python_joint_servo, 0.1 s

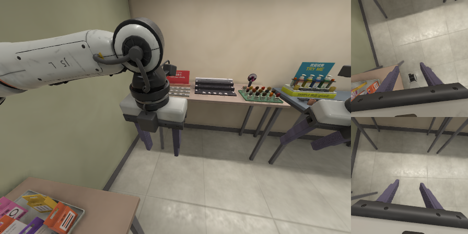R joints 113 78 -87 122 -93 96 -125, 436 -373 320, 39 -10 -91, -23 -97 0, 73. L joints 111 25 -83 109 -76 96 74, 396 50 323, 16 -3 -99, -21 -98 0, 74. Torso joints 356. Base. Head 2 33. Camera 161 3 585, 84 3 -55, 4 -100 0
right.servo_j([1.980, 1.365, -1.523, 2.128, -1.615, 1.678, -2.173])
right.gripper.move(0.073)
left.servo_j([1.942, 0.433, -1.446, 1.905, -1.322, 1.671, 1.291])
left.gripper.move(0.074)
torso.move(0.356)
base.move(0.000, 0.000, 0.000)
head.move(0.038, 0.578)

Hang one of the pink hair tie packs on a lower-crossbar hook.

right.servo_j([1.981, 1.368, -1.523, 2.131, -1.615, 1.678, -2.172])
left.servo_j([1.943, 0.433, -1.446, 1.908, -1.322, 1.670, 1.294])
base.move(0.002, 0.000, 0.001)
